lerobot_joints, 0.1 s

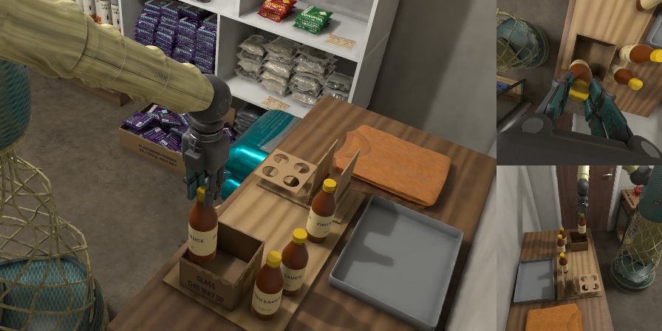R joints 163 51 -2 125 -67 -52 -11, 551 -443 327, 0 0 -100, 69 -72 0, 29. Torso joints 808. Camera 377 -1167 1051, 26 71 -66, 96 -27 9
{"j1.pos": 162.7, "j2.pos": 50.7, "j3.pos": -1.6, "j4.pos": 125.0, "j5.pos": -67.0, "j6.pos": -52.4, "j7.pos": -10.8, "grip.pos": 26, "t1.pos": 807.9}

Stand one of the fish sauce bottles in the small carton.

{"j1.pos": 159.5, "j2.pos": 50.8, "j3.pos": -1.7, "j4.pos": 125.1, "j5.pos": -69.3, "j6.pos": -49.7, "j7.pos": -9.3, "grip.pos": 0, "t1.pos": 808.0}
